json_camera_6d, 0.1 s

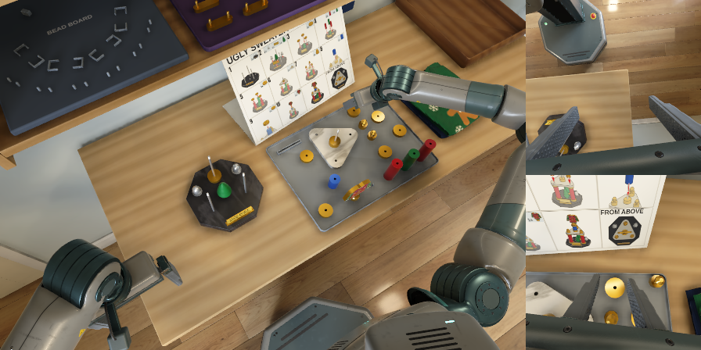R 292 -231 1199, -18 0 98, 92 -37 17, 50. L -224 234 711, 1 42 91, -84 50 -23, 128. Base. Camera 1054, -1 -42 -91
{"right": {"position": [0.292, -0.231, 1.199], "rotation": [-0.359, -0.931, -0.065, 0.915, -0.365, 0.169], "gripper": 0.050}, "left": {"position": [-0.224, 0.234, 0.711], "rotation": [0.549, 0.754, -0.359, -0.836, 0.501, -0.226], "gripper": 0.128}, "base": [0.000, 0.000, 0.000]}

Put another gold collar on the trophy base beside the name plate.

{"right": {"position": [0.299, -0.234, 1.201], "rotation": [-0.343, -0.937, -0.061, 0.924, -0.348, 0.156], "gripper": 0.050}, "left": {"position": [-0.224, 0.234, 0.711], "rotation": [0.549, 0.754, -0.359, -0.836, 0.501, -0.225], "gripper": 0.128}, "base": [0.000, 0.000, 0.000]}
